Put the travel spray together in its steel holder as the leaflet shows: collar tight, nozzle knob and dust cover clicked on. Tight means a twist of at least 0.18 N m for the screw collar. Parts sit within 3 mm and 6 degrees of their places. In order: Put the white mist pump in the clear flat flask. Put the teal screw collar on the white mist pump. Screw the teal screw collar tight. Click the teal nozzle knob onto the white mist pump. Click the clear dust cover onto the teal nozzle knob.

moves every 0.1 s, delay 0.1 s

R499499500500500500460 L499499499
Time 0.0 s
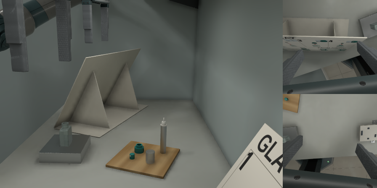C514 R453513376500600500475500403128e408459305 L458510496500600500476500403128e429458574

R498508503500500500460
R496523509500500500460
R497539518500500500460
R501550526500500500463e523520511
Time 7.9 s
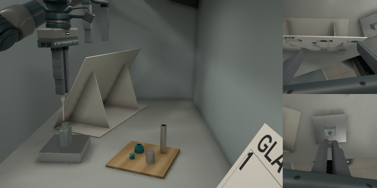C514 R442545438500600500475500403011e441467354 L458510496500600500476500403128e429458573

R500537499
R498534499
R498529500
R498523500
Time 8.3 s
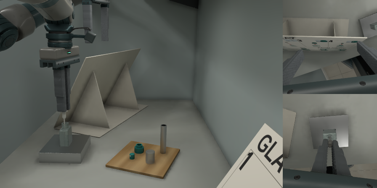C514 R442557438499600500475500403011e443474355 L458510496500600500476500403128e429458573

R499519499
R499513499
R499508499
hold
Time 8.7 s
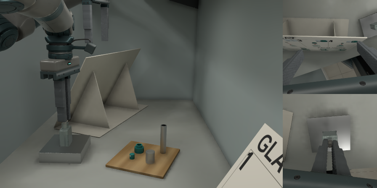C514 R442562438500600500475500403011e444478355 L458510496500600500476500403128e429458574

hold
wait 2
R500500500
R500501500
hold
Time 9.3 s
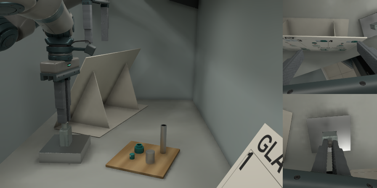C514 R442563438500600500475500403011e444478355 L458510496500600500476500403128e429458573

hold
R499500499500500500516
hold
hold
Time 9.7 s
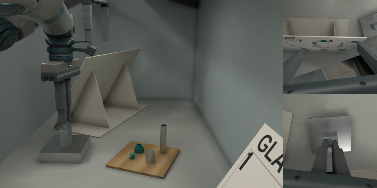C514 R442563438500600500475500403027e444478355 L458510496500600500476500403128e429458573

hold
R499497499500500499521
R499486499500498499500
R500475499500495500500
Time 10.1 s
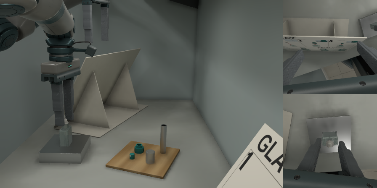C514 R442563438500600500475500403048e444477355 L458510496500600500476500403128e429458573

R508471499500492500500
R519476499500489500500
R534489498500485500500e500502499
R547502498500481500500e503512501
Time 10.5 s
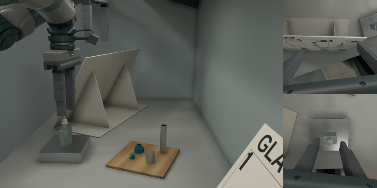C514 R446554438500600500486500401048e443474354 L458510496500600500476500403128e429458573

R553513497500479500500e506521504
R555519497500479499500e507525506
R555523497500479499500e507526508
R555524497500478499500
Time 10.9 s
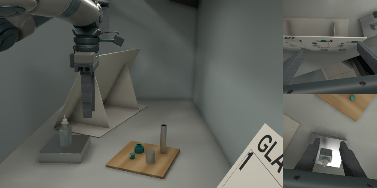C514 R465559437499600500510500401048e445482356 L458510496500600500476500403128e429458573

R555525497500478499500
R554525497500478498500
R551526497500480498500
R545525497500482498500
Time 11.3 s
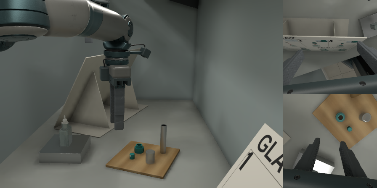C514 R484567437499600500536500407048e447491362 L458510496500600500476500403128e429458573

R532523498500487499500
R518520499500492499500
R508514499
R502509499
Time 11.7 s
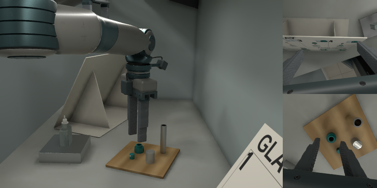C514 R495575436499600500549500413048e448497366 L458510496500600500476500403128e429458573

hold
hold
hold
hold
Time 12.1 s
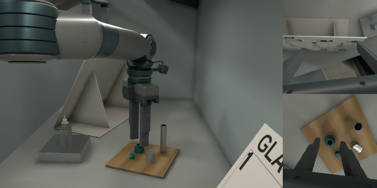C514 R495577436500600500549500413048e448498366 L458510496500600500476500403128e429458573

R499507500
R499515500500500499493
R499519500
R499517500
R499510499
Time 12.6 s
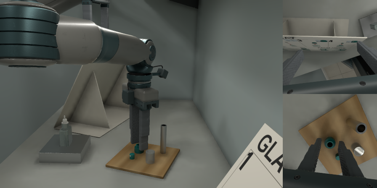C514 R495582436500600500549500413041e449501366 L458510496500600500476500403128e429458573

R499504499501500500500
hold
hold
hold
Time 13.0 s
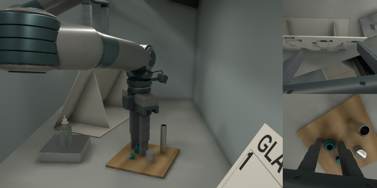C514 R495584436500600500549500413041e448502366 L458510496500600500476500403128e429458573

R499499500500500500460
hold
hold
hold
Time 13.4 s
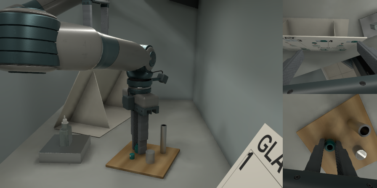C514 R495584436500600500549500413026e448502366 L458510496500600500476500403128e429458573

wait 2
R497485499500496500500
R494470500500491500500
R485456500500485500500
R473451500500480500500
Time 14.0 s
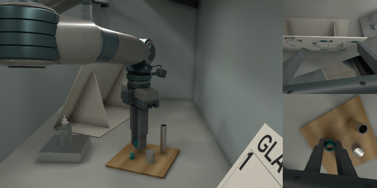C514 R494576437500600500557500418026e448497365 L458510496500600500476500403128e429458573

R460454500500477500500
R450460500500476501500e494471482
R443468501500476501500e494476483
R440474502500476501500
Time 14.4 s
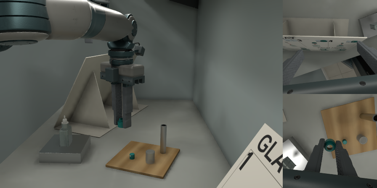C514 R479562437501600500577500437026e446487358 L458510496500600500476500403128e429458573

R438478502499476501500
R437480501499476501500
R438482501500477501500
R441484501500478501500
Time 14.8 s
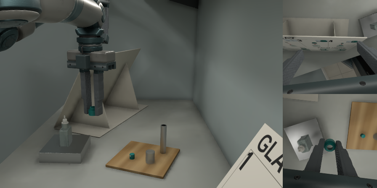C514 R458555437501600500592499461026e444481354 L458510496500600500476500403128e429458574

R449489501500482501500
R460496501500485501500e499495501
R475508500500490501500
R487518500500494501500
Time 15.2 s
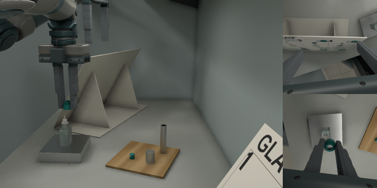C514 R443553438501600500598499480026e444479353 L458510496500600500476500403128e429458573

R495523499500497501500
R498523500
R498517499
R499510500
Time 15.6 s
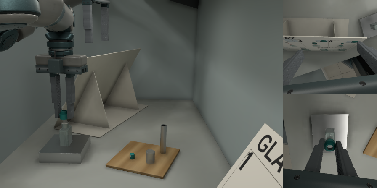C514 R442561438500600500598500482026e445485354 L458510496500600500476500403128e429458573

hold
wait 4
R498500500
hold
R498502500
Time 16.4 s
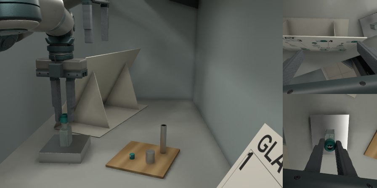C514 R442562438500600500598500482026e445486354 L458510496500600500476500403128e429458573

R499502500
hold
R499500499
hold
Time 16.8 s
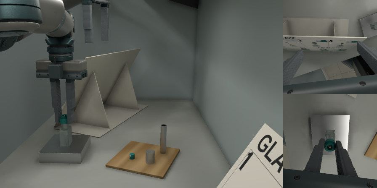C514 R442563438500600500598500482026e445486354 L458510496500600500476500403128e429458573

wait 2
R499500499
R499502499
R499504499
hold
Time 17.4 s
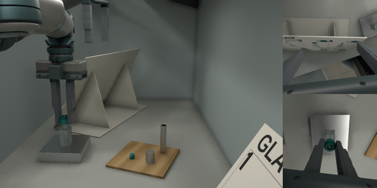C514 R442564438500600500598500482026e445486354 L458510496500600500476500403128e429458573

hold
hold
R499500499500522500500
R499501499500545500500
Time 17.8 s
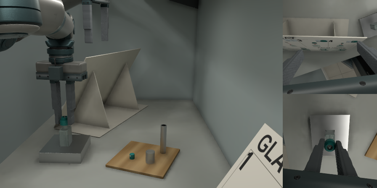C514 R442564438500600500597500477026e445487354 L458510496500600500476500403128e429458573

R499501499500562500500e499492501
R499501499500567500500
R499501499500568500500
R499501499500569500500
